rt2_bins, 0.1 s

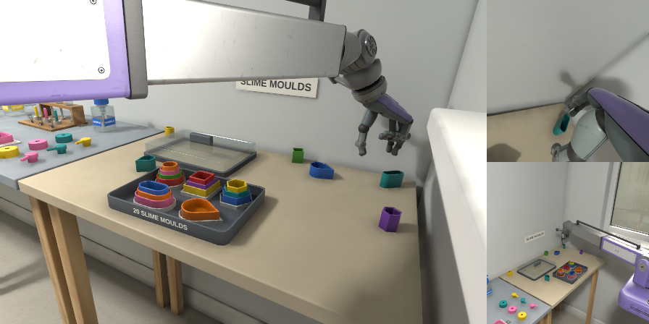R 888 -321 86, 0 0 -100, 66 -76 0, 59, tips 15 10 122, 24 84 123, 7 84 123, -9 31 79, -18 32 70. Base. Camera 194 -353 293, 82 44 -37, 49 -87 3

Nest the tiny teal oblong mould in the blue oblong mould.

0 128 128 128 128 128 128 92 128 128 128 128 128 128 128 128 128 128 128 128 128 128 128 131 120 128
